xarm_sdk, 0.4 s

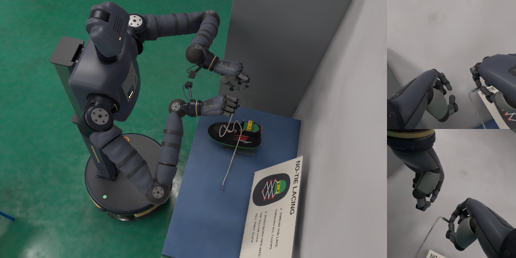R 552 -41 454, 88 18 -43, 44 0 90, 0, tips 17 37 106, 19 51 108, 6 45 64, -10 42 57, -22 42 52. L 553 35 468, 64 -25 -73, -75 2 -67, 4, tips 17 -33 107, 18 -62 108, 6 -43 74, -10 -40 66, -21 -39 59. Base. Camera 519 -818 1637, -8 48 -87, 97 23 4
right.set_servo_cartesian([552.3, -41.2, 453.7, 115.8, -4.4, 99.3])
right.set_gripper_position(0)
right.move_thumb(17.3, 37.3, 105.8)
right.move_index(19.1, 51.4, 108.0)
right.move_middle(6.3, 44.6, 64.1)
right.move_ring(-10.0, 42.5, 57.2)
right.move_little(-21.8, 41.8, 51.7)
left.set_servo_cartesian([553.1, 34.7, 467.6, -137.5, -9.8, -100.7])
left.set_gripper_position(38)
left.move_thumb(17.3, -33.3, 106.5)
left.move_index(17.8, -61.6, 108.2)
left.move_middle(6.3, -43.5, 73.8)
left.move_ring(-9.7, -40.3, 65.8)
left.move_little(-21.4, -38.9, 59.4)
base.move(0.0, 0.0, 0.0)

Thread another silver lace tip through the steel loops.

right.set_servo_cartesian([551.6, -40.2, 454.6, 115.6, -4.3, 99.5])
right.move_thumb(17.6, 40.4, 104.2)
right.move_index(19.3, 48.5, 106.6)
right.move_middle(6.3, 44.6, 64.3)
right.move_ring(-10.1, 42.6, 57.2)
right.move_little(-21.3, 41.7, 51.0)
left.set_servo_cartesian([553.3, 34.0, 468.3, -137.3, -9.8, -100.5])
left.set_gripper_position(37)
left.move_thumb(17.3, -33.4, 106.5)
left.move_index(17.5, -61.4, 108.1)
left.move_middle(6.2, -43.7, 74.0)
left.move_ring(-9.7, -40.3, 65.9)
left.move_little(-21.5, -38.8, 58.8)
